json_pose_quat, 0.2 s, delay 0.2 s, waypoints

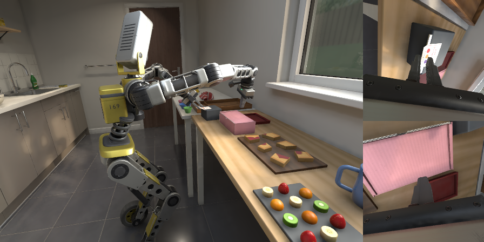R 627 -159 131, 8 29 -95, 24 92 30, 0. L 483 93 93, 69 -13 -71, 70 -14 70, 13. Base. Camera -97 -961 405, 36 87 -33, 92 -40 -5
{"right": {"position": [0.627, -0.159, 0.131], "rotation": [0.019, 0.128, 0.980, 0.153], "gripper": 0.000}, "left": {"position": [0.483, 0.093, 0.093], "rotation": [0.293, 0.715, 0.586, 0.243], "gripper": 0.013}, "base": [0.000, 0.000, 0.000]}

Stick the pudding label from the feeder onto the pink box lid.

{"right": {"rotation": [0.019, 0.125, 0.980, 0.154]}, "left": {"position": [0.486, 0.093, 0.095], "rotation": [0.294, 0.715, 0.585, 0.245], "gripper": 0.000}, "base": [0.000, 0.000, -0.001]}
